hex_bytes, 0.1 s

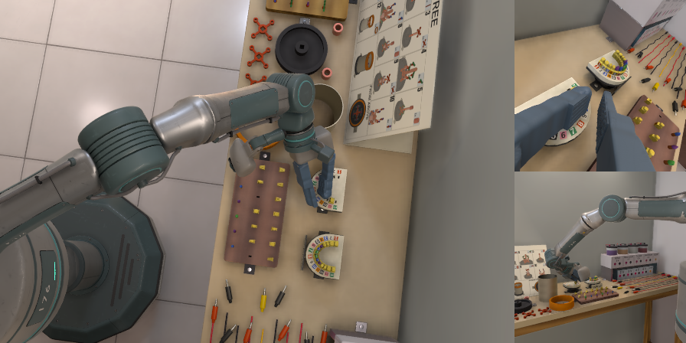R 137 1222 102, 25 59 -77, -90 -15 -40, 14. Base. Camera 1301, 1 99 13, 100 -1 0

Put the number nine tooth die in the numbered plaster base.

8358557FB76B7E586FD4F800800800
